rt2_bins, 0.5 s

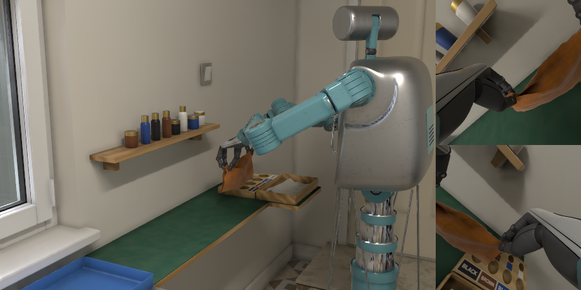R 545 -80 193, 14 0 -99, 99 0 14, 0, tips 16 37 125, 23 48 125, 5 47 125. L 544 112 166, 14 -1 -99, -99 0 -14, 1, tips 15 -41 123, 21 -56 125, 4 -57 124. Base. Camera -347 1861 678, 46 -86 -21, -88 -47 -1

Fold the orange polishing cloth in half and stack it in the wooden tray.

0 128 128 128 128 128 128 255 128 128 128 128 128 128 128 128 128 128 128 128 128 128 128 255 128 128 128 128 128 128 128 128 128 94 25 128
